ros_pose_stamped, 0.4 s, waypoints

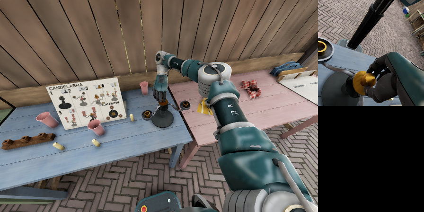R 591 -166 211, 1 0 -100, -93 37 -1, 25, tips 12 28 124, 22 68 125, 4 67 124, -13 64 121, -27 66 109. Base. Camera 133 -23 661, 65 -17 -74, -25 -97 0
pose: {position: {x: 0.5911, y: -0.1663, z: 0.2108}, orientation: {x: -0.560, y: 0.828, z: -0.004, w: 0.001}}
gripper: {position: 0.0246}
thumb: {thumb_x: 0.0123, thumb_y: 0.0281, thumb_z: 0.1238}
index: {index_x: 0.0220, index_y: 0.0682, index_z: 0.1253}
middle: {middle_x: 0.0038, middle_y: 0.0671, middle_z: 0.1243}
ring: {ring_x: -0.0129, ring_y: 0.0640, ring_z: 0.1212}
little: {little_x: -0.0272, little_y: 0.0656, little_z: 0.1092}
base: {forward: 0.0000, left: 0.0000, turn_left: 0.000}

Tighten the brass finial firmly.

pose: {position: {x: 0.5917, y: -0.1654, z: 0.2110}, orientation: {x: -0.588, y: 0.809, z: -0.003, w: 0.001}}
gripper: {position: 0.0099}
thumb: {thumb_x: 0.0214, thumb_y: 0.0444, thumb_z: 0.1187}
index: {index_x: 0.0202, index_y: 0.0581, index_z: 0.1223}
middle: {middle_x: 0.0041, middle_y: 0.0652, middle_z: 0.1237}
ring: {ring_x: -0.0129, ring_y: 0.0644, ring_z: 0.1212}
little: {little_x: -0.0271, little_y: 0.0664, little_z: 0.1092}
base: {forward: 0.0000, left: 0.0002, turn_left: 0.000}
